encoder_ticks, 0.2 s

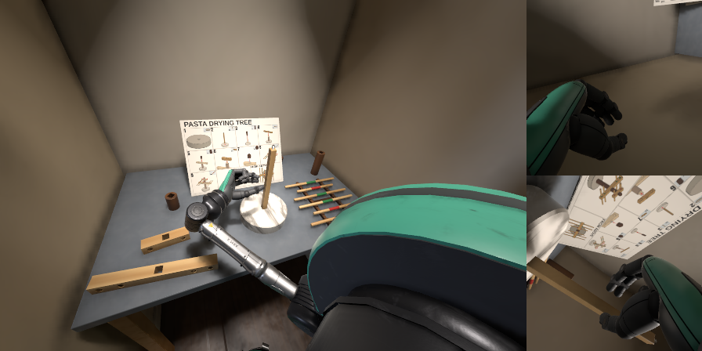R joints 14 10 -15 106 -80 -95 -21, 428 -392 164, -42 -91 1, 91 -42 -2, 31, tips 15 23 125, 23 70 125, 7 70 126, -10 40 66, -21 40 59. L joints 136 -5 -50 48 47 -108 -29, 521 17 673, 49 59 -64, -68 72 15, 20, tips 15 -30 125, 21 -64 125, 4 -64 125, -12 -65 122, -28 -67 109. Torso joints 227. Base. Head -45 31. Camera 127 -64 532, 52 -61 -60, -70 -70 10
2207,2162,1879,3258,1138,963,1815,31,15,23,125,23,70,125,7,70,126,-10,40,66,-21,40,59,3591,1992,1476,2591,2588,814,1724,20,15,-30,125,21,-64,125,4,-64,125,-12,-65,122,-28,-67,109,227,0,0,2048,1532,2403

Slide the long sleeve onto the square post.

2245,2143,1856,3224,1091,941,1873,52,15,12,125,23,82,125,7,82,126,-10,40,65,-21,40,59,3591,1992,1476,2592,2588,815,1724,20,15,-29,125,21,-65,126,4,-64,125,-12,-65,122,-27,-68,109,227,0,0,2048,1532,2403
